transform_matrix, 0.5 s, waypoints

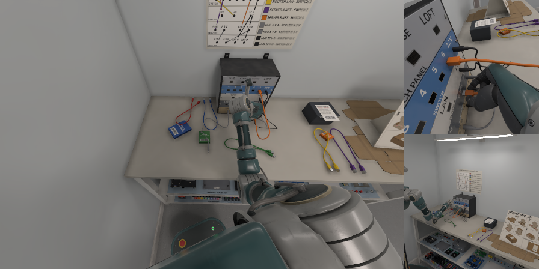R 548 -490 86, 67 -31 -68, -52 -84 -13, 3, tips 10 34 124, 16 60 126, 6 45 63, -10 43 55, -22 42 51. Base. Camera 120 -31 633, 53 -21 -82, -37 -93 0
matrix: 0.532 -0.520 0.668 0.548 -0.441 -0.844 -0.305 -0.490 0.722 -0.132 -0.679 0.086; gripper: 0.003; thumb: 0.010 0.034 0.124; index: 0.016 0.060 0.126; middle: 0.006 0.045 0.063; ring: -0.010 0.043 0.055; little: -0.022 0.042 0.051
base: 0.000 0.000 0.000

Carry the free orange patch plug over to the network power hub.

matrix: 0.366 -0.430 0.825 0.545 -0.208 -0.902 -0.378 -0.490 0.907 -0.034 -0.420 0.082; gripper: 0.004; index: 0.016 0.060 0.125; middle: 0.006 0.044 0.063; ring: -0.011 0.044 0.055; little: -0.021 0.041 0.052
